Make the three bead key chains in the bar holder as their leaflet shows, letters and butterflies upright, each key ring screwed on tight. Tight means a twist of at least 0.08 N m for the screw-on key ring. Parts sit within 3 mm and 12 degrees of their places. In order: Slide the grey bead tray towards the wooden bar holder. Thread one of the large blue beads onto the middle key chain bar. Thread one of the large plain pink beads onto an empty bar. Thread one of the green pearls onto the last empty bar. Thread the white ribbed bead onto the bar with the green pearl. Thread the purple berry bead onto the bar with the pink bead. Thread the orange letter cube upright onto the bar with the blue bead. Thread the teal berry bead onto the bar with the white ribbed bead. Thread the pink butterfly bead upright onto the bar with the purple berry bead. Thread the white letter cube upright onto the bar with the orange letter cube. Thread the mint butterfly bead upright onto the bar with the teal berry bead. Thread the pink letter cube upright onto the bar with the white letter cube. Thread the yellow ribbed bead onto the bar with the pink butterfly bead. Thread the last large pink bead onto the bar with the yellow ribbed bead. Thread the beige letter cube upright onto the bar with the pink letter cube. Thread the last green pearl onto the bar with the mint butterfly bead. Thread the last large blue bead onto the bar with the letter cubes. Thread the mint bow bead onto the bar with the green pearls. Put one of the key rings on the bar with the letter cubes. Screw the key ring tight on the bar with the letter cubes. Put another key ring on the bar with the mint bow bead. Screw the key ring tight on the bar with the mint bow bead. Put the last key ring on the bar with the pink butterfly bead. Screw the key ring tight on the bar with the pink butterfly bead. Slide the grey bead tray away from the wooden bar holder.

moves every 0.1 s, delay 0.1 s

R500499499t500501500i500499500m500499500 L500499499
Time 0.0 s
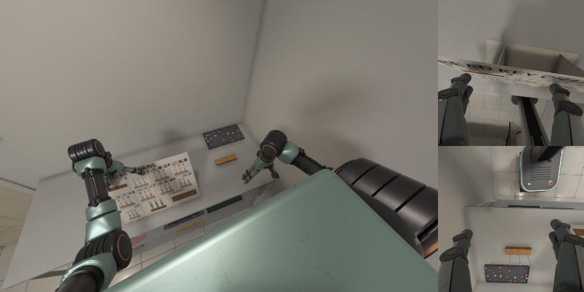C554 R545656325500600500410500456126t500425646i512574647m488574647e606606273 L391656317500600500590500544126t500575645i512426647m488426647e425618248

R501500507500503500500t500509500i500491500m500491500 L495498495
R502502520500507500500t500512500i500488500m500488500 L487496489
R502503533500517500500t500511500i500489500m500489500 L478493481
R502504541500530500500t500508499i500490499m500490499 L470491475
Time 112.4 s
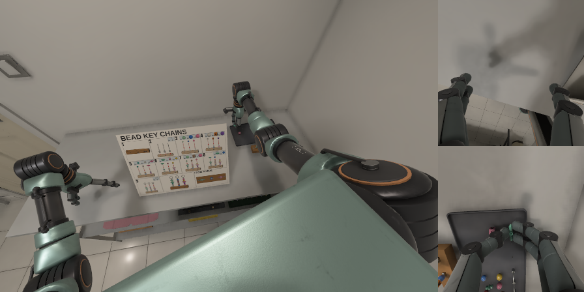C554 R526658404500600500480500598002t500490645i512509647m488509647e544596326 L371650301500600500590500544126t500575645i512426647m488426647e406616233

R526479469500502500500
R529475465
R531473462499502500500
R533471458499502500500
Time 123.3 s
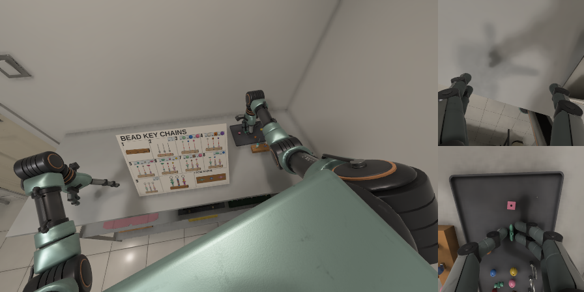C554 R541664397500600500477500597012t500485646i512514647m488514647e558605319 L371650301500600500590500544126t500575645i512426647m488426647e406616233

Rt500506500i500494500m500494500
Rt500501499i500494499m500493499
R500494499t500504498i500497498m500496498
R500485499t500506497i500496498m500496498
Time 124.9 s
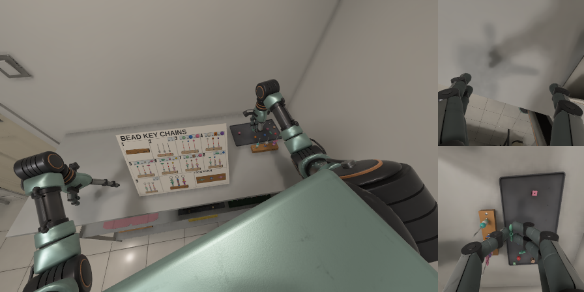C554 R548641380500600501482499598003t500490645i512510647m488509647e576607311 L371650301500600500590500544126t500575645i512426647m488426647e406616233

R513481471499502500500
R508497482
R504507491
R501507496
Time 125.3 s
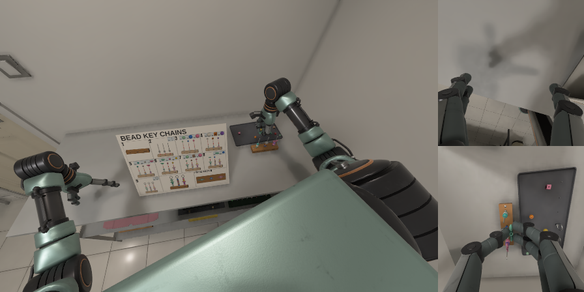C554 R553636370500600501484499599003t500490645i512510647m488509647e592602306 L371650301500600500590500544126t500575645i512426647m488426647e406616234

hold
R500499499
hold
R500499498
R497501493
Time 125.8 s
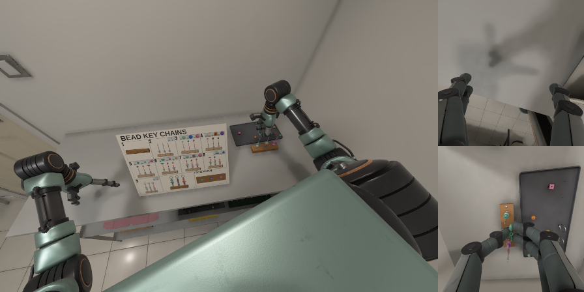C554 R553637370500600500484500599003t500490645i512510647m488509647e592602305 L371650301500600500590500544126t500575645i512426647m488426647e406616234

R495504488
R496504490
R499504495
hold
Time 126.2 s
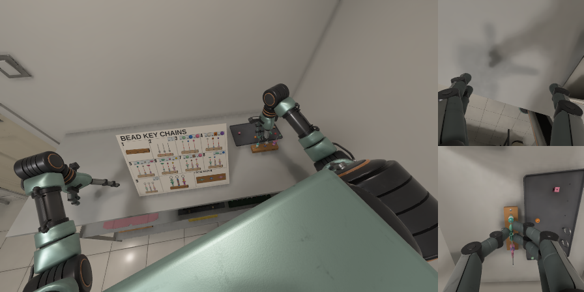C554 R551639367500600500484500599003t500490645i512510647m488509647e593604303 L371650301500600500590500544126t500575645i512426647m488426647e406616234

hold
hold
R500499499
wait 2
R500510499
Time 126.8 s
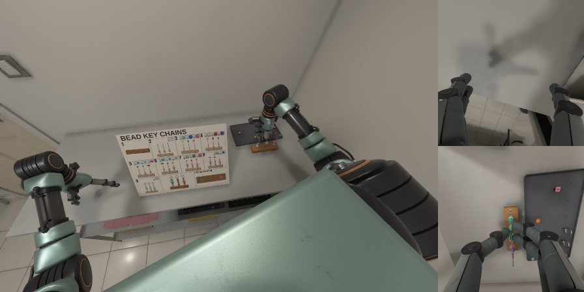C554 R552640367500600500484500599003t500490645i512510647m488509647e593604302 L371650301500600500590500544126t500575645i512426647m488426647e406616234

R500520499
R500522499
R500518499
R500510499
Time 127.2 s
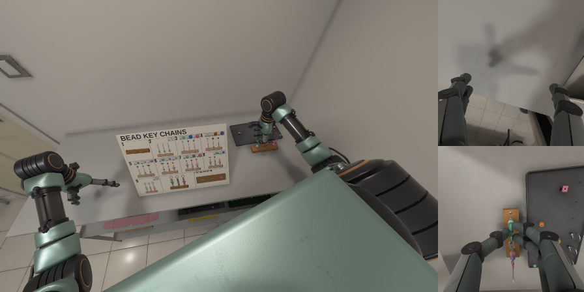C554 R551648367500600500484500599003t500490645i512510647m488509647e591607300 L371650301500600500590500544126t500575645i512426647m488426647e406616233

R500503498
hold
hold
Rt500504499
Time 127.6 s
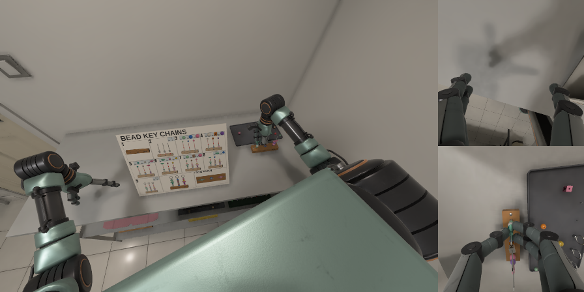C554 R551650367500600500484500599003t500490645i512510647m488509647e590608299 L371650301500600500590500544126t500575645i512426647m488426647e406616234

Rt500501500i500499500m500499500
Rt500499500i500501500m500501500
Rt500498500i500502500m500502500
Rt500497500i500504500m500504500
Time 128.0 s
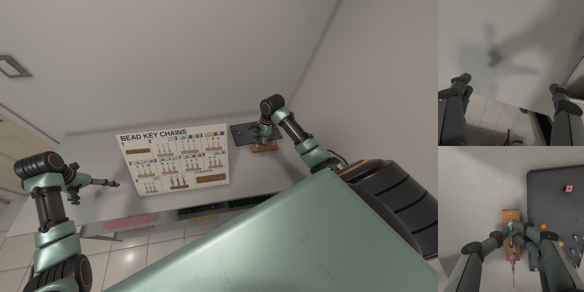C554 R551650367500600500484500599005t500489646i512511647m488510647e590608299 L371650301500600500590500544126t500575645i512426647m488426647e406616234

Rt500496500i500505500m500505500
Rt500496500
hold
hold
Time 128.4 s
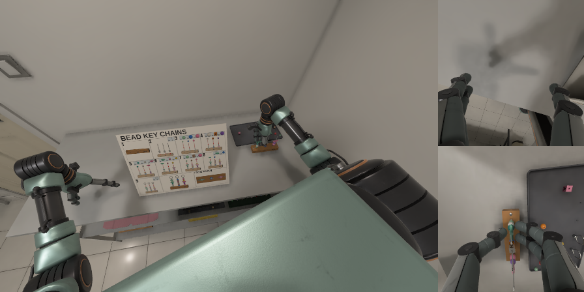C554 R551650367500600500484500599014t500484646i512515647m488515647e590608299 L371650301500600500590500544126t500575645i512426647m488426647e406616234

hold
hold
Ri500500499
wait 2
R500486499
R500473499
R500469501
R500471505
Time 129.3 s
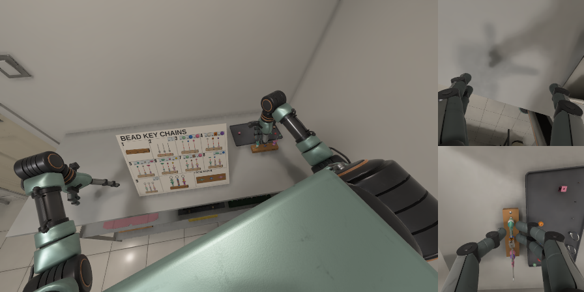C554 R551644367500600500484500599015t500484646i512516646m488515647e592606301 L371650301500600500590500544126t500575645i512426647m488426647e406616233

R498482516500501500500
R494495528500502500500
R486508537500503500500
R478516541500503500500
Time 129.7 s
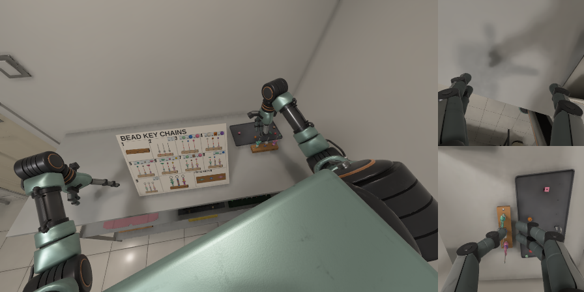C554 R550637374500600500485500599015t500484646i512516646m488515647e586605308 L371650301500600500590500544126t500575645i512426647m488426647e406616234

R470523538500503500500
R467526530501503499500
R468528521501503499500
R472528514
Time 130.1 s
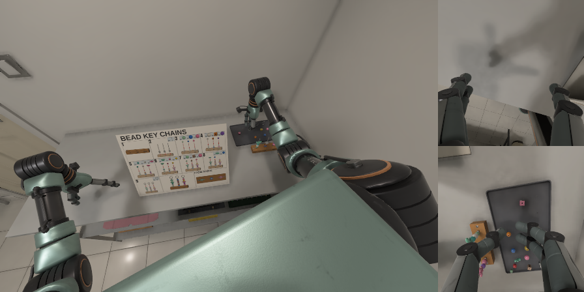C554 R539646390500600499490501600015t500484646i512516646m488515647e563606317 L371650301500600500590500544126t500575645i512426647m488426647e406616233

R482524507502501500500
R492520502
R498512500
hold
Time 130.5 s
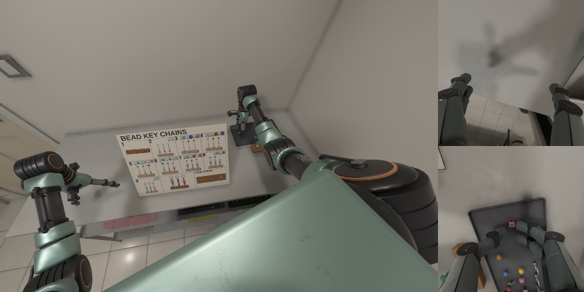C554 R531657395500600500492500600015t500484646i512516646m488515647e553606318 L371650301500600500590500544126t500575645i512426647m488426647e406616233

hold
R500499499500500500500
hold
hold
R501505499
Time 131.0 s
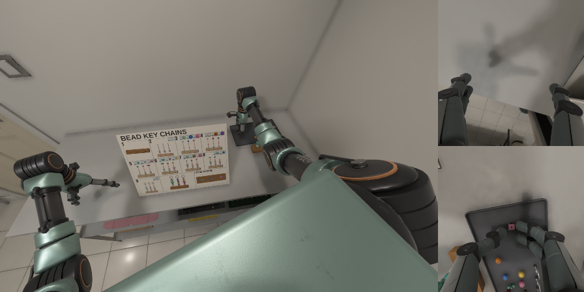C554 R530658395500600500492500600015t500484646i512516646m488515647e552606318 L371650301500600500590500544126t500575645i512426647m488426647e406616233

R501512499500501500500
R501513499
R500510499
R500505499
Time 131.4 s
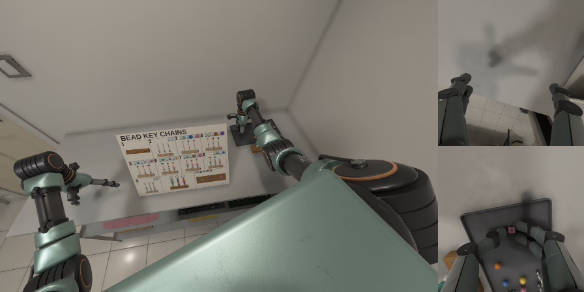C554 R530662395500600500493500600015t500484646i512516646m488515647e552606318 L371650301500600500590500544126t500575645i512426647m488426647e406616233

hold
hold
Rt500505499i500496500m500495499
Rt500506499m500494499
Rt500506500i500496501m500494500
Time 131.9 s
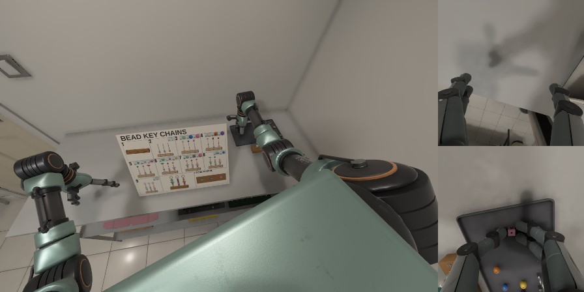C554 R530664395500600500493500600013t500484646i512515646m488515647e552607318 L371650301500600500590500544126t500575645i512426647m488426647e406616233

Rt500505500i500495500m500495500
Rt500499500i500495500m500501500
Rt500503499i500498499m500498499
R501498499t500504498m500497499
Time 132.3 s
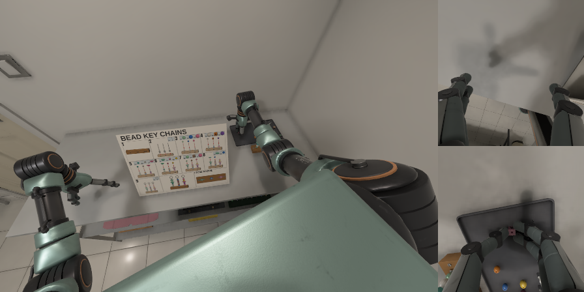C554 R530664395500600500493500600006t500488646i512511647m488511647e552607318 L371650301500600500590500544126t500575645i512426647m488426647e406616233

R500489499m500497499
R500482499
R500485499i500498499
hold
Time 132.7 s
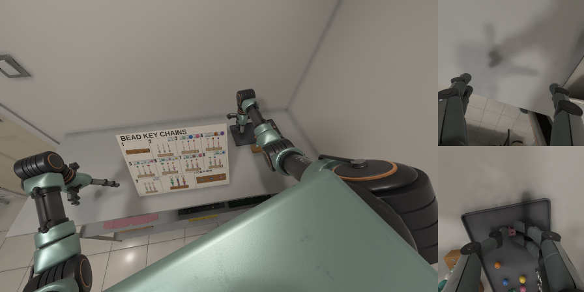C554 R530660395500600500493500600006t500488646i512512647m488511647e552606318 L371650301500600500590500544126t500575645i512426647m488426647e406616233

hold
hold
R508491493
R518483486500499500500
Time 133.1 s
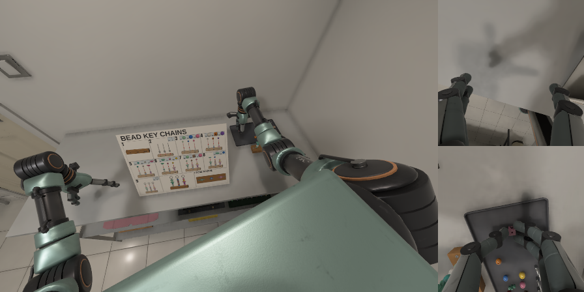C554 R530659395500600500493500600006t500488646i512512647m488511647e552606318 L371650301500600500590500544126t500575645i512426647m488426647e406616233

R527477479500498500500
R533472475500497500500
R536469473500496500500
R537469473499496500500
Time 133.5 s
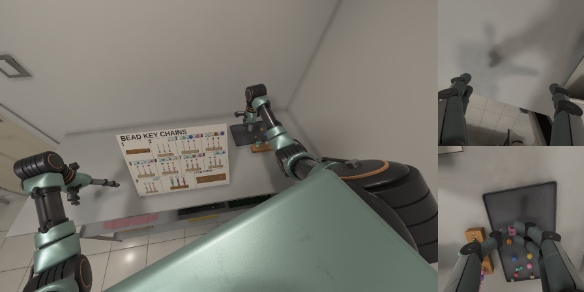C554 R541649387500600501490499600006t500489646i512512647m488511647e566609313 L371650301500600500590500544126t500575645i512426647m488426647e406616233

R537471473499496501500
R537473473499496501500
R533480475499497500500
R527489479
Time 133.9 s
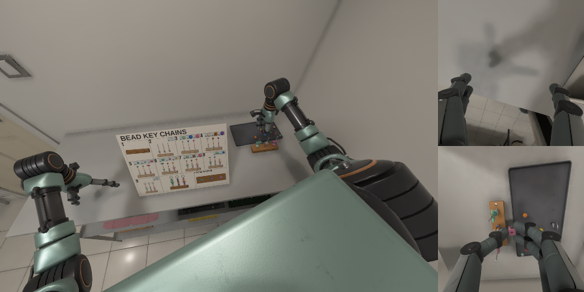C554 R556637375500600501484499599006t500489646i512512647m488511647e592601307 L371650301500600500590500544126t500575645i512426647m488426647e406616233

R516500487
R508507493
R502507497
R501502499500499500500
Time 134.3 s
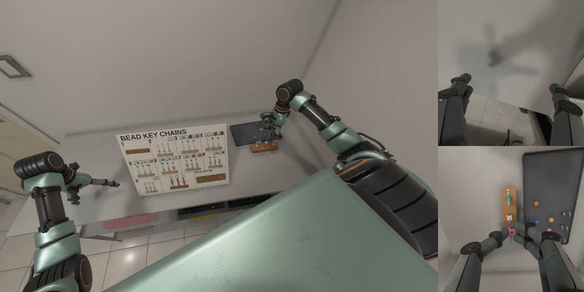C554 R564637369500600500483500599006t500489646i512512647m488511647e605591303 L371650301500600500590500544126t500575645i512426647m488426647e406616234

hold
R501499498500500500500
R500499498
R498501497
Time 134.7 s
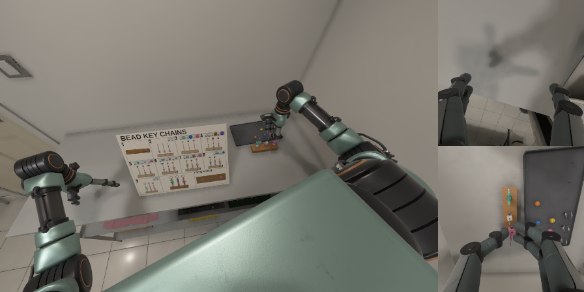C554 R564637369500600500482500598006t500489646i512512647m488511647e606591302 L371650301500600500590500544126t500575645i512426647m488426647e406616234

R497503495
R498504495
R499504497
hold
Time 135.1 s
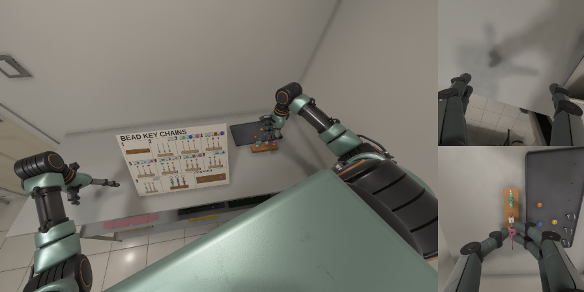C554 R564639368500600500482500598006t500489646i512512647m488511647e605592301 L371650301500600500590500544126t500575645i512426647m488426647e406616233

R500500499
hold
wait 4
R499499498
hold
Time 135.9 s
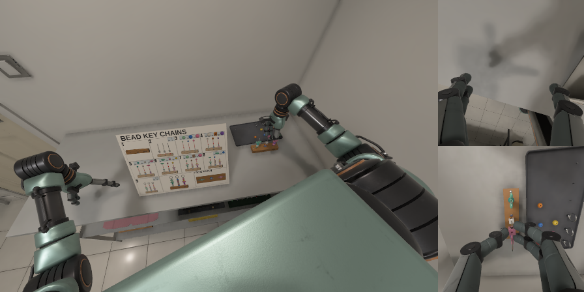C554 R563640368500600500482500598006t500489646i512512647m488511647e605593301 L371650301500600500590500544126t500575645i512426647m488426647e406616234

hold
hold
R500509498500499500500
R500519498
R501521499500499500500
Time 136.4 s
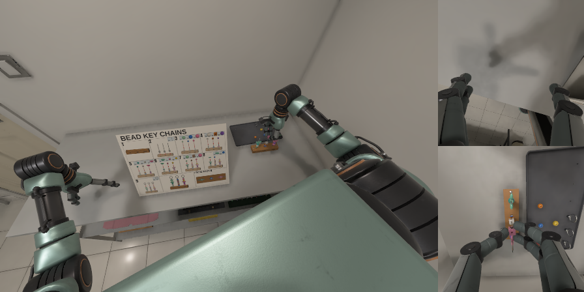C554 R563641368500600500482500598006t500489646i512512647m488511647e604594301 L371650301500600500590500544126t500575645i512426647m488426647e406616234

R501517499
R500510499501499500500
hold
hold
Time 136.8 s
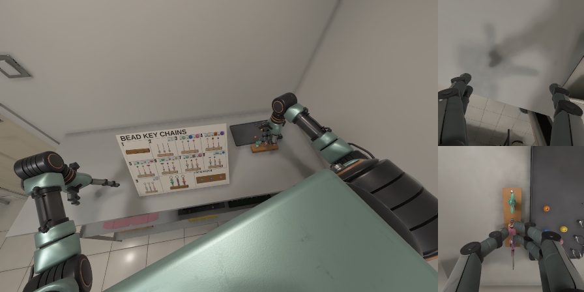C554 R563649368500600500481500598006t500489646i512512647m488511647e602598299 L371650301500600500590500544126t500575645i512426647m488426647e406616233

hold
Rt500502499m500498499
Rt500501500i500499500m500499500
Rt500499500i500501500m500501500
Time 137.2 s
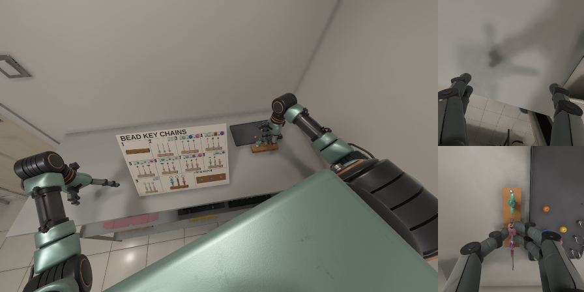C554 R563649368500600500480500598006t500488646i512512647m488511647e602598298 L371650301500600500590500544126t500575645i512426647m488426647e406616234

Rt500498500i500502500m500502500
Rt500497500i500504500m500504500
Rt500496500i500505500m500505500
Rt500496500i500503500
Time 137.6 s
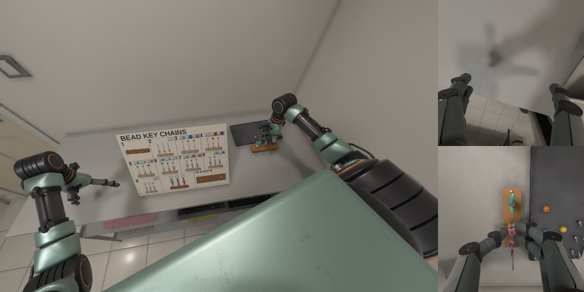C554 R563649368500600500480500598011t500486646i512515647m488513647e602598298 L371650301500600500590500544126t500575645i512426647m488426647e406616234

Ri500501500
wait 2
Rt500505500i500495500m500495500
Rt500506500i500494500m500494500
Rt500506500i500494500m500494500
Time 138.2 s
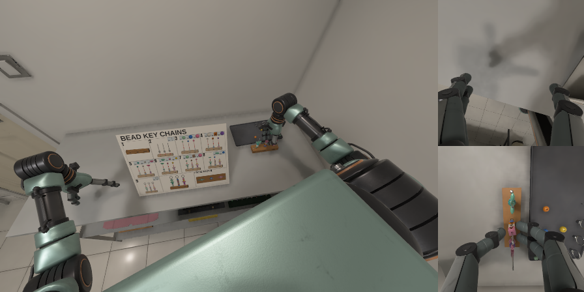C554 R563649368500600500480500598015t500483646i512516647m488516647e602598299 L371650301500600500590500544126t500575645i512426647m488426647e406616234

Rt500506500i500494500m500494500
Rt500501499i500499499m500494499
Ri500499499m500493499
Rt500505498i500495498m500498499
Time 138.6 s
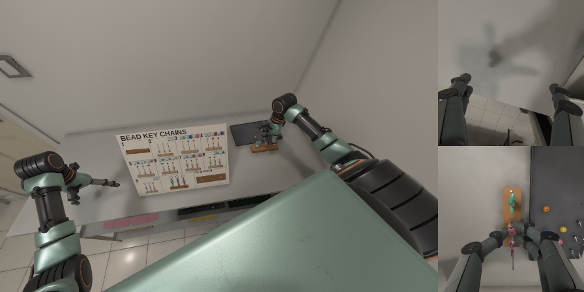C554 R563649368500600500480500598005t500488646i512512648m488510647e602598299 L371650301500600500590500544126t500575645i512426647m488426647e406616234

Rm500500499
hold
Ri500496499
hold
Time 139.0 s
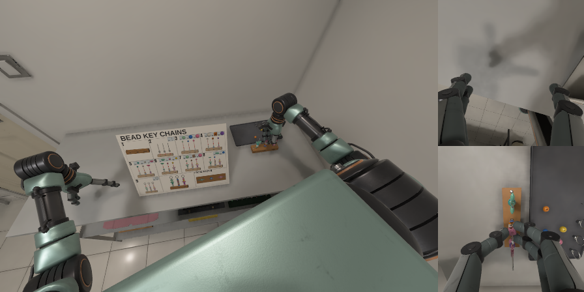C554 R563649368500600500480500598004t500489646i512511647m488509647e602598298 L371650301500600500590500544126t500575645i512426647m488426647e406616234

hold
R500499499500506500500
R500499499500511500500
R500499499500513500500
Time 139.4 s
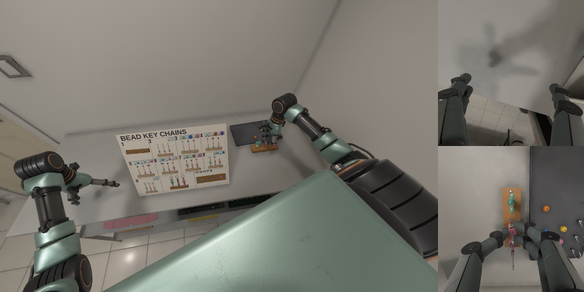C554 R563649368500600500484500599004t500489646i512512647m488509647e602598299 L371650301500600500590500544126t500575645i512426647m488426647e406616234

R500499499500513500500
R500499499500508500500
hold
hold
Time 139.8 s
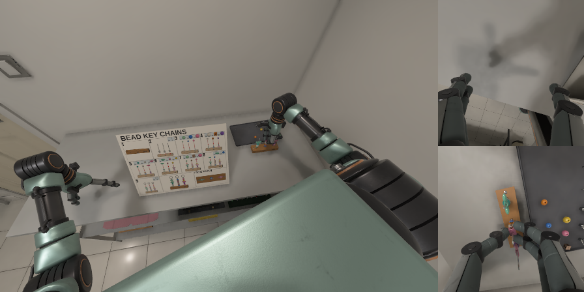C554 R563649368500600500500500600004t500489646i512512647m488509647e602598299 L371650301500600500590500544126t500575645i512426647m488426647e406616234

Rt500503499i500496499
Rt500501500i500499500m500499500
Rt500499500i500501500m500501500
Rt500498500i500502500m500502500
Rt500496500i500504500m500504500
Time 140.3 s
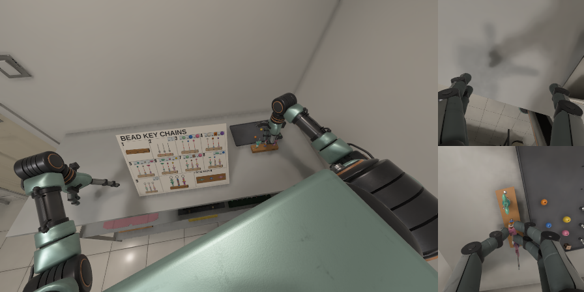C554 R563649368500600500500500600005t500489646i512512648m488509647e602598299 L371650301500600500590500544126t500575645i512426647m488426647e406616234

Rt500495500i500505500m500505500
Rt500495499i500503499m500506500
Rm500504500
Rt500499500i500500499
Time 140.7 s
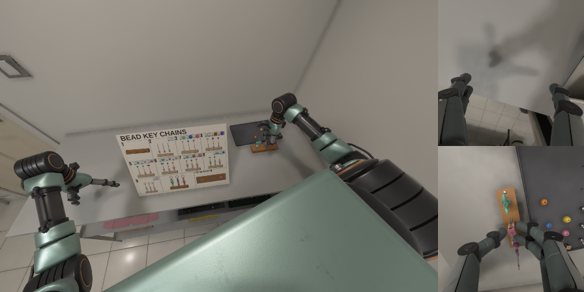C554 R563649368500600500500500600014t500484646i512517648m488514647e602598299 L371650301500600500590500544126t500575645i512426647m488426647e406616234

hold
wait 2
R500483498
R500469499
R501466503500502500500
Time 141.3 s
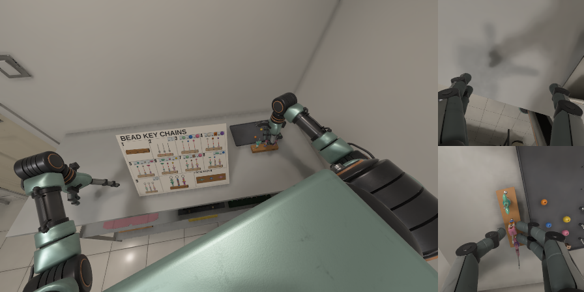C554 R563647368500600500500500600016t500483646i512517647m488516647e603597299 L371650301500600500590500544126t500575645i512426647m488426647e406616233

R501473508500507500500
R501487521500519500500
R501502532500531500500
R500511537500539500500
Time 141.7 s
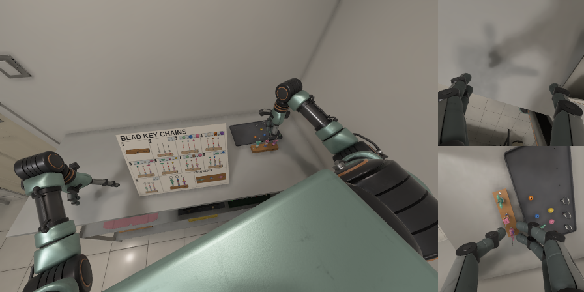C554 R564636373500600500514500599016t500483646i512517647m488516647e601594305 L371650301500600500590500544126t500575645i512426647m488426647e406616234

R500515537500544500500
R501519535500545499500
R502521533501544499500
R501525533501543499500
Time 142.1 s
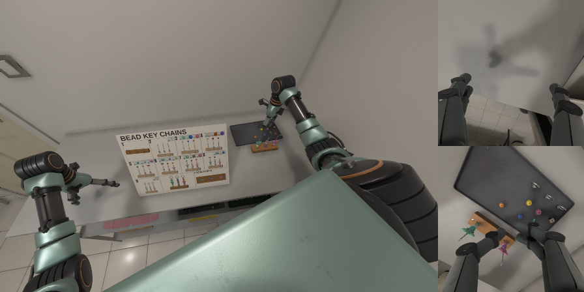C554 R564643389499600499569501572016t500483646i512517647m488516647e584600314 L371650301500600500590500544126t500575645i512426647m488426647e406616233

R501528529501538499500
R500527519501524499500
R500523509501510499500
R501513502502503499500
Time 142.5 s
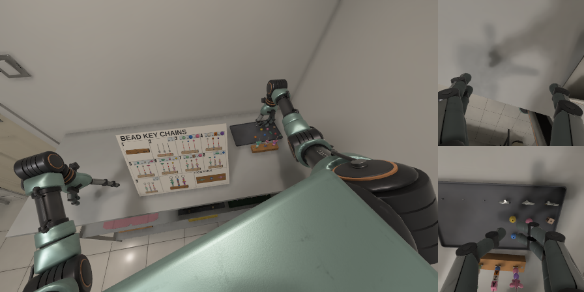C554 R564654401499600499596501527016t500483646i512517647m488516647e572597322 L371650301500600500590500544126t500575645i512426647m488426647e406616233

hold
hold
hold
R500506499500505500500
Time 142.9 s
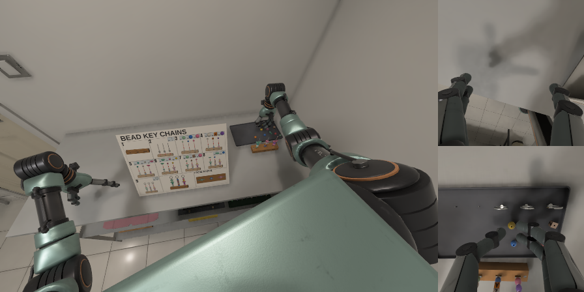C554 R565658402500600500597500524016t500483646i512517647m488516647e570598323 L371650301500600500590500544126t500575645i512426647m488426647e406616233

R500513500500509500500
R500513499500506500500
R500509499500502500500
R500505498
